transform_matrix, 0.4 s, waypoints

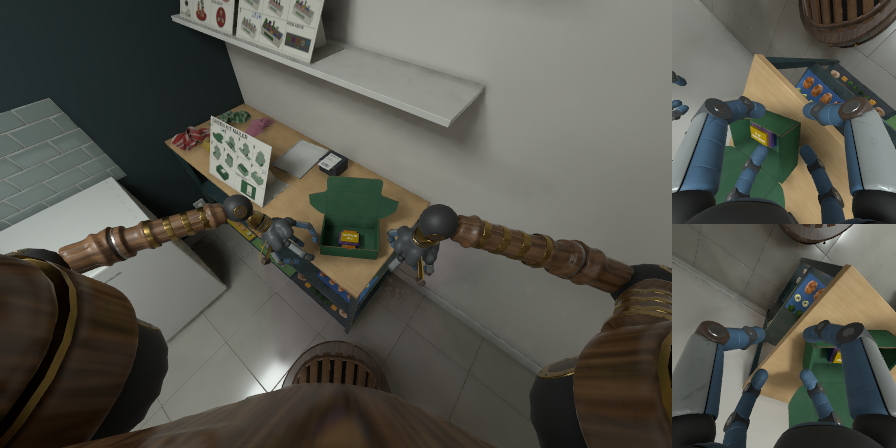R 474 -198 175, 21 0 -98, 70 70 14, 80, tips 0 -50 179, 50 0 179, 0 50 179, -50 0 179. L 491 154 127, -1 -62 -79, -70 57 -43, 80, tips 0 50 179, 49 0 179, 0 -50 179, -49 0 179. Base. Head 5 55. Camera 107 7 862, 57 5 -82, 9 -100 0
right matrix: -0.685 0.699 0.205 0.474 0.714 0.701 -0.004 -0.198 -0.147 0.143 -0.979 0.175; gripper: 0.080; thumb: 0.000 -0.050 0.179; index: 0.050 0.000 0.179; middle: 0.000 0.050 0.179; ring: -0.050 0.000 0.179
left matrix: -0.713 -0.701 -0.011 0.491 -0.546 0.566 -0.617 0.154 0.439 -0.434 -0.787 0.127; gripper: 0.080; thumb: 0.000 0.050 0.179; index: 0.049 0.000 0.179; middle: 0.000 -0.050 0.179; ring: -0.049 0.000 0.179
base: 0.000 0.000 0.000
head: 0.086 0.959

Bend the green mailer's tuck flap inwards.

right matrix: -0.652 0.669 0.357 0.519 0.714 0.700 -0.007 -0.127 -0.254 0.250 -0.934 0.221; gripper: 0.079; thumb: 0.000 -0.050 0.178
left matrix: -0.717 -0.697 -0.015 0.558 -0.410 0.440 -0.799 0.170 0.564 -0.567 -0.601 0.112; index: 0.050 0.000 0.179; ring: -0.050 0.000 0.179
